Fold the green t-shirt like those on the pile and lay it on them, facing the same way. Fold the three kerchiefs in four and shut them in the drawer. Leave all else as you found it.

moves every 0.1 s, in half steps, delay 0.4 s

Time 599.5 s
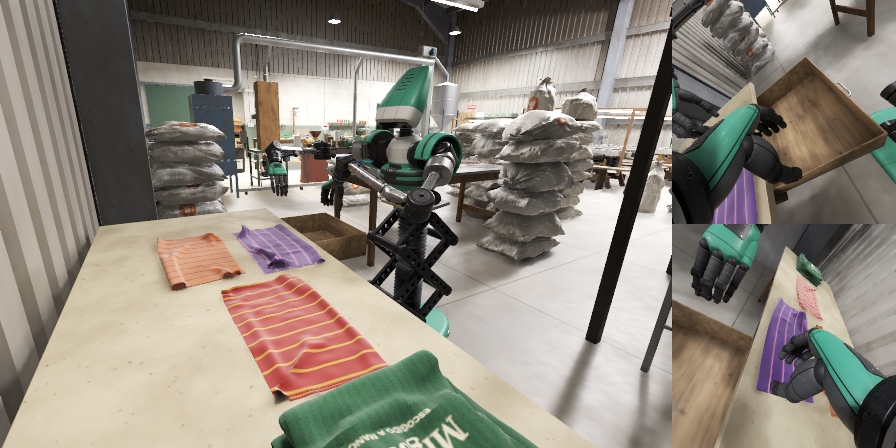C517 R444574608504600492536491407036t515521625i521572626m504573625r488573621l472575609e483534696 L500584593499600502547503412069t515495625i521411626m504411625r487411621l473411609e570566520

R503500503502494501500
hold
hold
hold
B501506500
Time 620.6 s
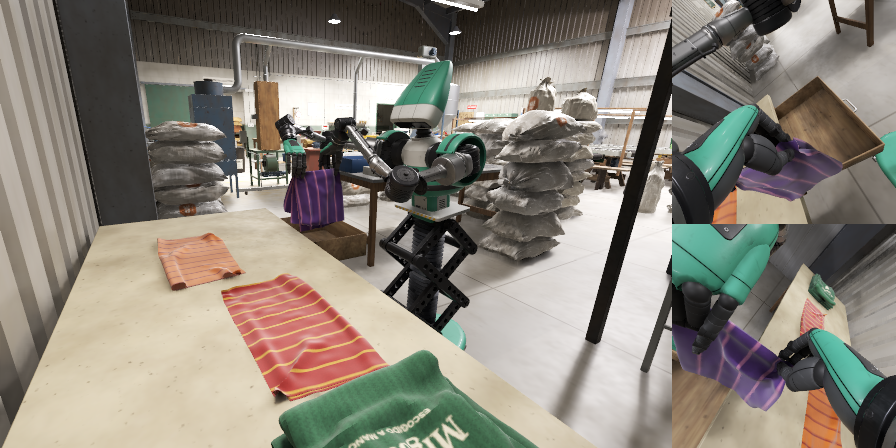C517 R463549576501600498547498412000t519551619i523561627m505549623r488548622l473550609e491522667 L497548594498600502547503412000t515466623i521453625m503456624r488453622l472415610e550547519

B492446501
B492446501
B492446501
B492448501
R502498501 B493452500
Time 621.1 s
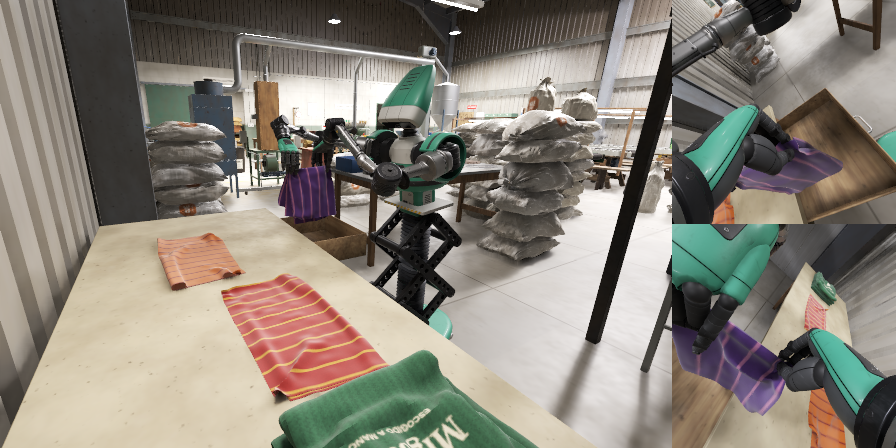C517 R454549602501600498547498412000t519551619i523561627m505549623r488548622l473550609e482522693 L488549620499600502547503412000t515466623i521453625m503456624r488453622l472415610e541547546

B493456500
B494460501
B495466501
B496472500
B497479500
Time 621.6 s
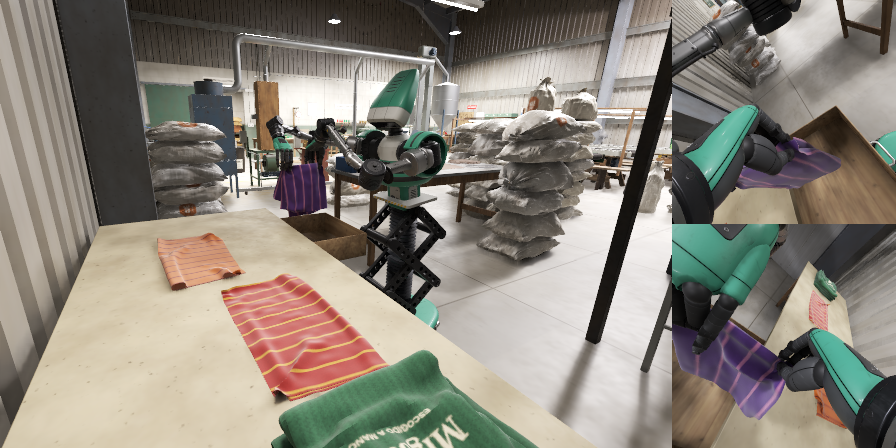C517 R445549626501600498547497412000t519551619i523561627m505549623r488548622l473550609e474522714 L479549645499600502547502412000t515466623i521453625m503456624r488453622l472415610e534547567

B498486500
B499493500
hold
hold
hold
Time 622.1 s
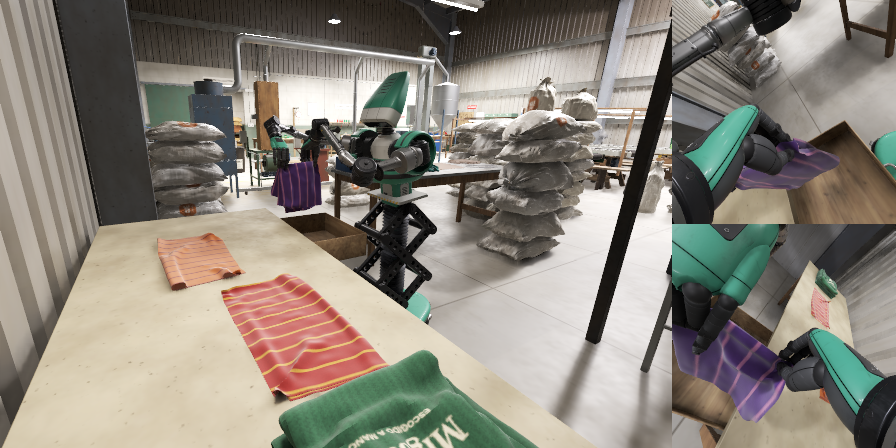C517 R439549643501600498547497412000t519551619i523561627m505549623r488548622l473550609e468522731 L473549662499600502547502412000t515466623i521453625m503456624r488453622l472415610e528547585

hold
hold
hold
hold
hold
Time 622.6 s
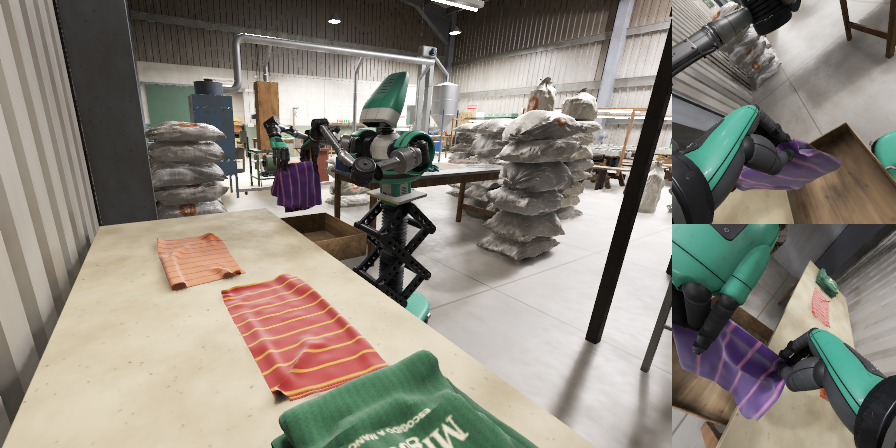C517 R439549643501600498547498412000t519551619i523561627m505549623r488548622l473550609e468522732 L473549662499600502547503412000t515466623i521453625m503456624r488453622l472415610e528547585

hold
hold
hold
hold
hold
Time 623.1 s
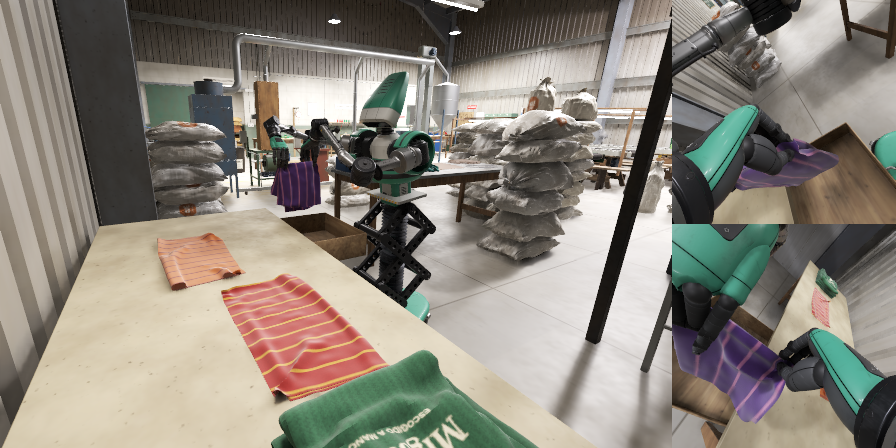C517 R439549643501600498547498412000t519551619i523561627m505549623r488548622l473550609e468522732 L473549662499600502547503412000t515466623i521453625m503456624r488453622l472415610e528547585

hold
hold
hold
hold
hold
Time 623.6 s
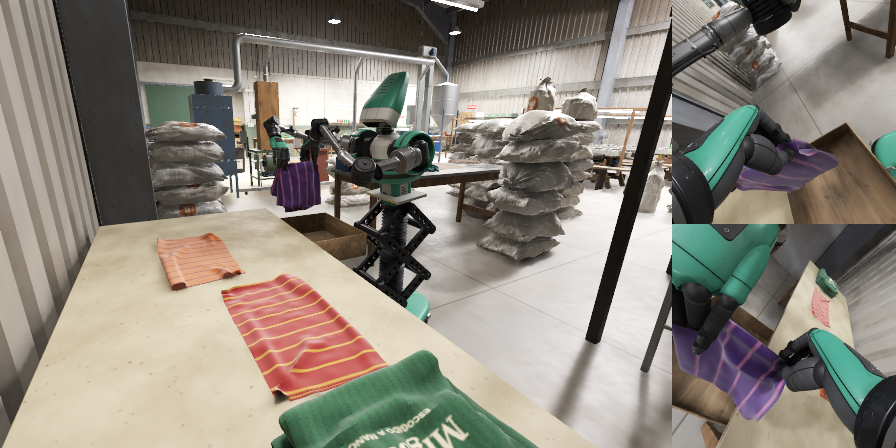C517 R439549644501600498547498412000t519551619i523561627m505549623r488548622l473550609e468522732 L473549662499600502547503412000t515466623i521453625m503456624r488453622l472415610e528547585

hold
hold
hold
hold
hold
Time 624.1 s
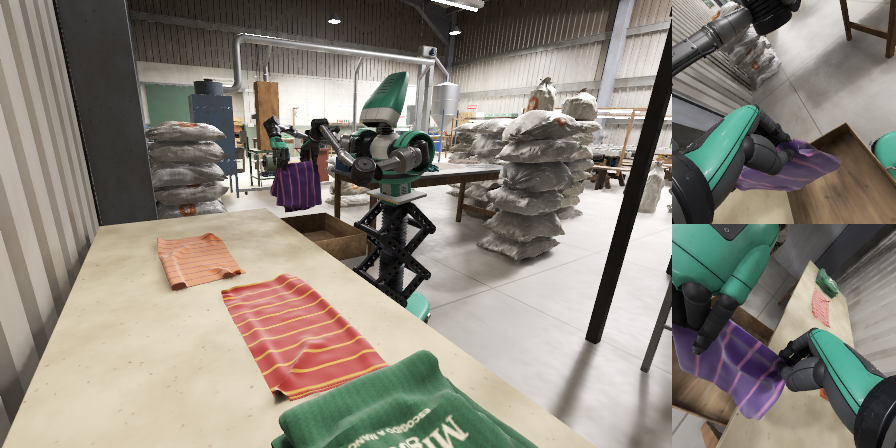C517 R439549644501600498547498412000t519551619i523561627m505549623r488548622l473550609e468522732 L473549662499600502547503412000t515466623i521453625m503456624r488453622l472415610e528547585

hold
hold
hold
hold
hold
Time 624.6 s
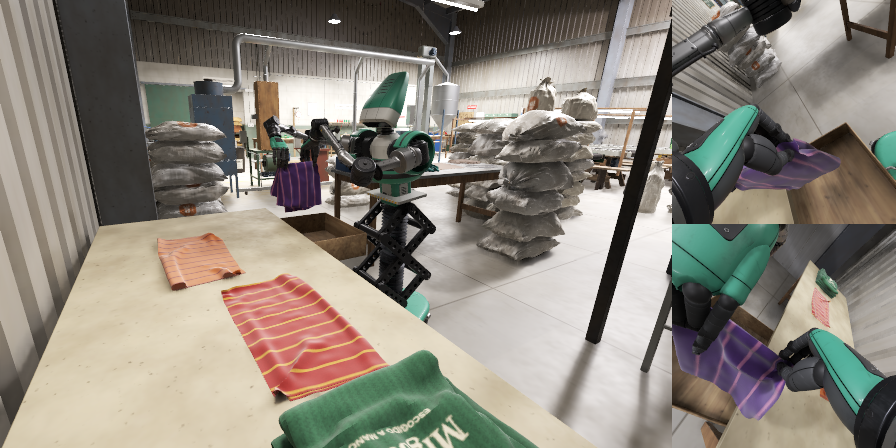C517 R439549644501600498547498412000t519551619i523561627m505549623r488548622l473550609e468522732 L473549662499600502547503412000t515466623i521453625m503456624r488453622l472415610e528547585

R511502506 L511502506
R522506515 L522506515
R530510522 L530510522
R535512526 L535512526502500501500
R536518529502500501500 L537518527
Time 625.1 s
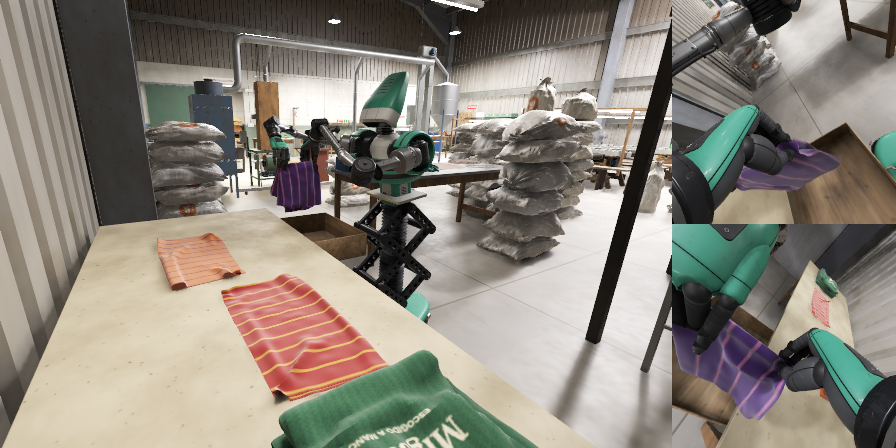C517 R440550644501600498547498412000t519551619i523561627m505549623r488548622l473550609e468522733 L473549662499600502547503412000t515466623i521453625m503456624r488453622l472415610e528547585

R535524526 L536524524
R524528520 L526528521
R514532514502500501500 L516530515502502501500
R505536508504500501500 L507534509
R500540506 L500540504502500501500
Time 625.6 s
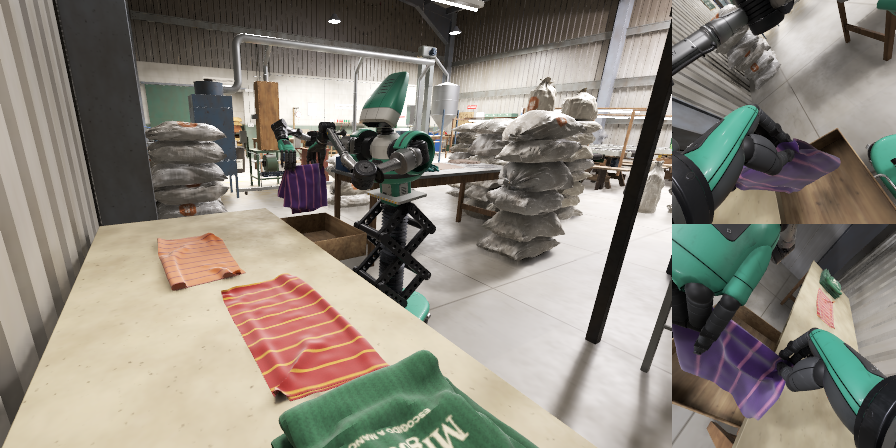C517 R449554651500600499547499412000t519551619i523561627m505549623r488548622l473550609e471524743 L482553669498600503547504412000t515466623i521453625m503456624r488453622l472415610e529552585

R499544504504500501500 L499546502504500501500
R499550504504500501500 L499550504
R499552504504500501500 L499552504502500501500
R496550505505500504500 L498550506503498503500
R495546507505500504500 L497548507505500504500
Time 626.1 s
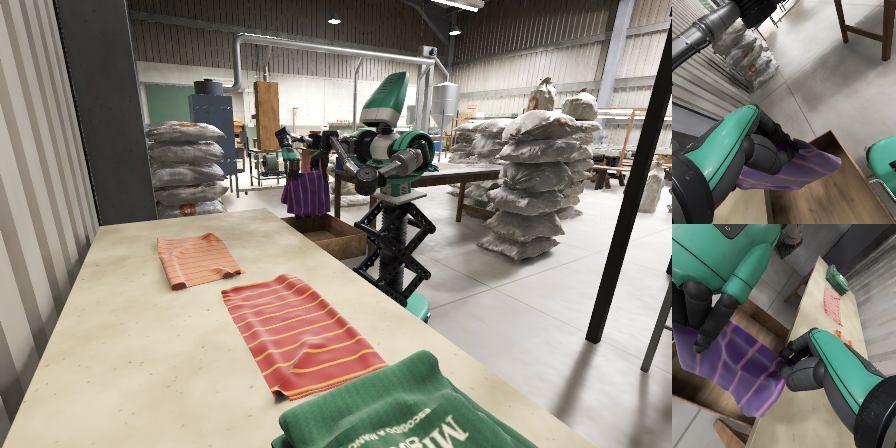C517 R450564653499600501547501412000t519551619i523561627m505549623r488548622l473550609e472528747 L484564671497600505547506412000t515466623i521453625m503456624r488453622l472415610e533558584

R495544509507500505500 L496546509505500504500
R492544514507500505500 L493546512506500502500
R492542516507500505500 L492544516506500502500
R491540518507500503500 L491540518505500504500
R491536518507500503500 L493534519505500504500
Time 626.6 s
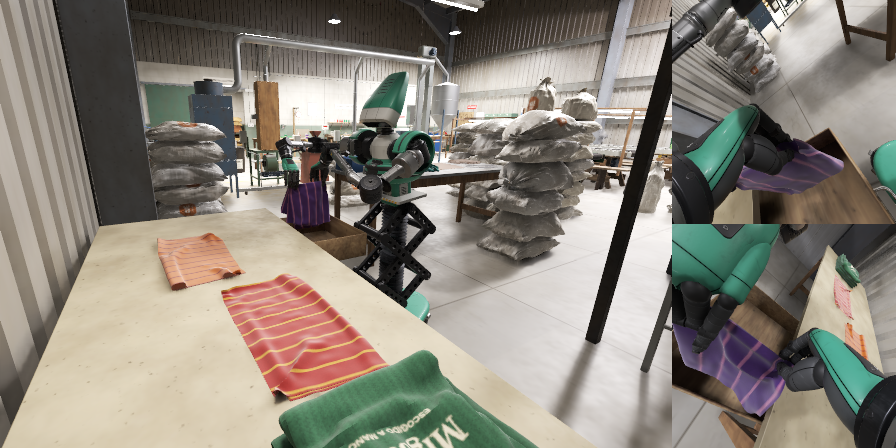C517 R449578655497600506547507412000t519551619i523561627m505549623r488548622l473550609e472531747 L483577673495599509547510412000t515466623i521453625m503456624r488453622l472415610e537566583

R492526516505500504500 L494526517506500502500
R494518511503500503500 L493518512
R498510506 L498510506501500503500
hold
hold
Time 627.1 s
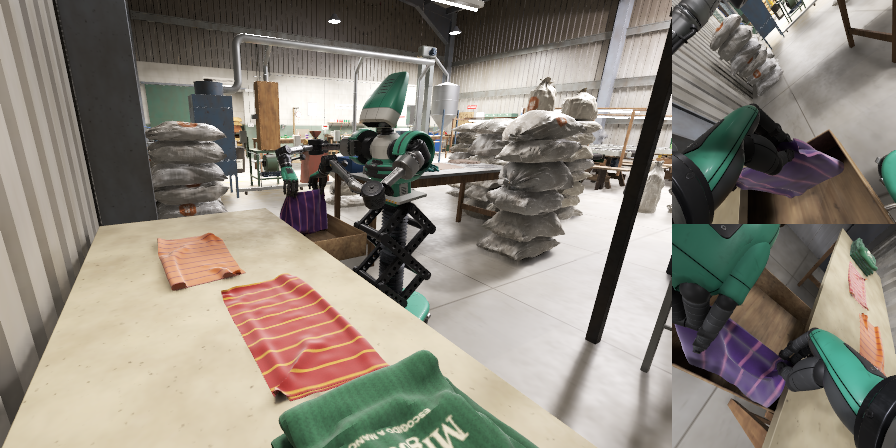C517 R447588660493599512547514413000t519551619i523561627m505549623r488548622l473550609e473533748 L481588678493599514546515413000t515466623i521453625m503456624r488453622l472415610e540572586

hold
hold
hold
hold
hold
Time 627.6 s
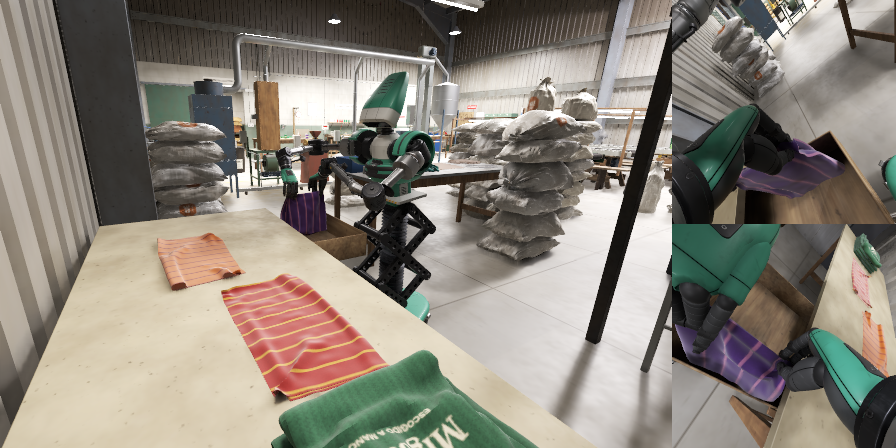C517 R446590661493599513547515413000t519551619i523561627m505549623r488548622l473550609e473534749 L480589679492599514546516413000t515466623i521453625m503456624r488453622l472415610e541573586

hold
hold
hold
hold
hold
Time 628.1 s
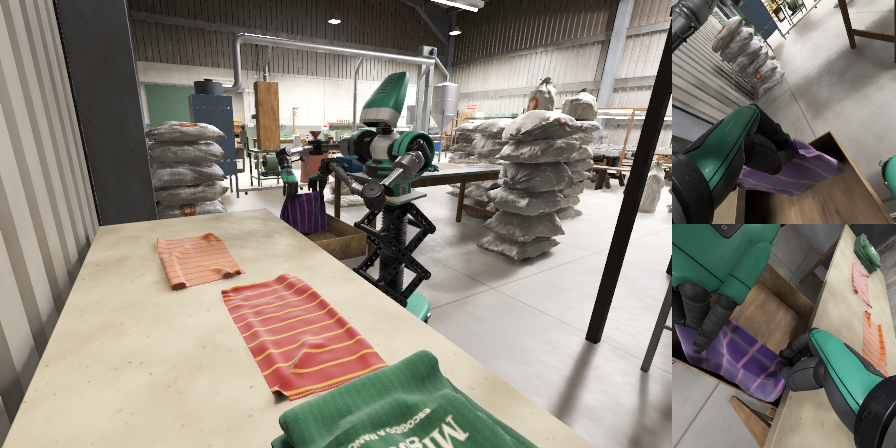C517 R446590661493599513547515413000t519551619i523561627m505549623r488548622l473550609e473534749 L480589679492599514546516413000t515466623i521453625m503456624r488453622l472415610e540573586

hold
hold
hold
hold
hold
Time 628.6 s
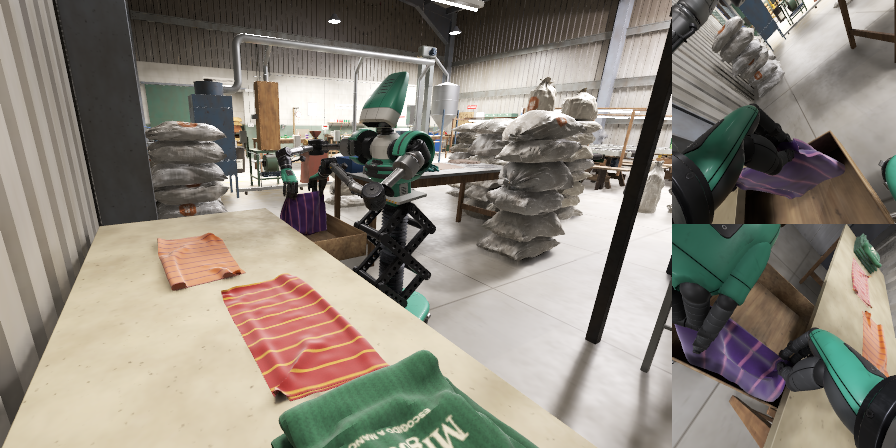C517 R446590661493599513547515413000t519551619i523561627m505549623r488548622l473550609e473534749 L480589679492599514546516413000t515466623i521453625m503456624r488453622l472415610e540573586

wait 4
R500506500 L500508500
R501516498 L501516498
R502522494e498502495 L504522495
R504524489e495500490 L506524489
R510522480502500501500 L511524483502500501500
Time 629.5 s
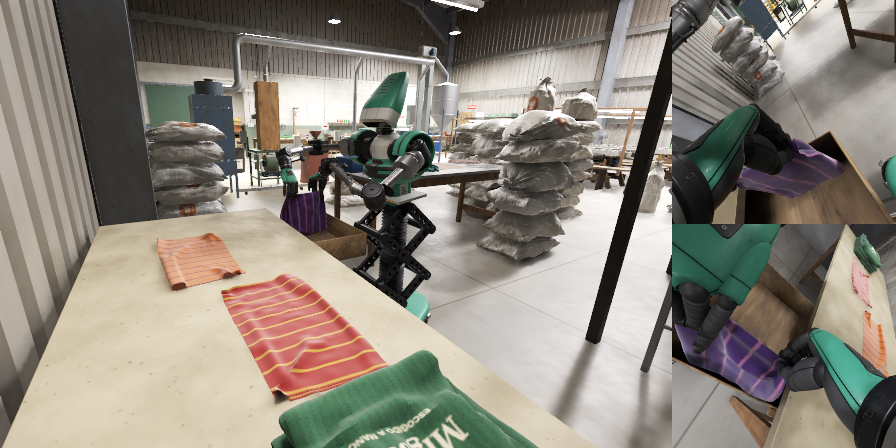C517 R446590661493599513547515413000t519551619i523561627m505549623r488548622l473550609e473534748 L480589679492599514546516413000t515466623i521453625m503456624r488453622l472415610e541573586

R514522475506500502500 L516522476
R516520470505500504500 L518520470502498501500
R518518468503500503500 L516518470
R518516468503500503500 L516518470502500501500
R516516470503500503500 L518516470
